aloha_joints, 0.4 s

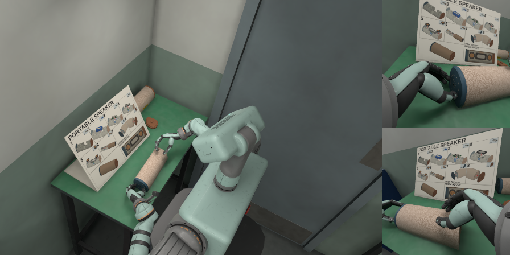R joints -9 32 10 100 109 -74 16, 360 -300 98, -5 79 -61, 100 7 1, 23, tips 13 23 104, 18 57 105, 3 59 105. L joints 14 13 -64 93 -21 -43 136, 347 -108 31, 16 -81 -56, -98 -20 0, 30, tips 12 -18 104, 17 -61 105, 3 -61 106. Torso joints 356. Base. Camera -41 552 1263, 22 -66 -72, -86 -48 18
[0.252, 0.232, -1.117, 1.624, -0.360, -0.750, 2.373, 0.37, 0.012, -0.018, 0.104, 0.017, -0.061, 0.105, 0.003, -0.061, 0.106, -0.163, 0.562, 0.183, 1.742, 1.906, -1.296, 0.285, 0.28, 0.013, 0.023, 0.104, 0.018, 0.057, 0.105, 0.003, 0.059, 0.105, 0.356, 0.000, 0.000, 0.000]

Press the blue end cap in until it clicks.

[0.252, 0.231, -1.117, 1.622, -0.362, -0.749, 2.374, 0.37, 0.012, -0.018, 0.104, 0.017, -0.061, 0.105, 0.003, -0.061, 0.106, -0.024, 0.575, 0.237, 1.292, 2.216, -1.462, 0.070, 0.37, 0.013, 0.017, 0.105, 0.018, 0.060, 0.106, 0.003, 0.061, 0.106, 0.356, 0.000, 0.000, 0.000]
